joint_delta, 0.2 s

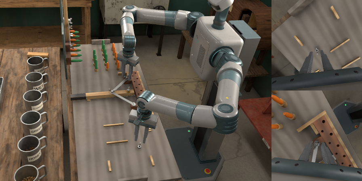R joints 84 34 -90 117 -96 90 35, 516 -123 68, -1 0 -100, -75 67 0, 36. L joints 102 64 -110 109 -88 79 -74, 547 406 89, 0 0 -100, 88 -47 0, 30. Torso joints 743. Base. Camera 861 1321 1204, -21 -74 -64, -97 21 8

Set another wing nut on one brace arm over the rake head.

R500501500501500500500499 L500500500501500500500500 B500500500
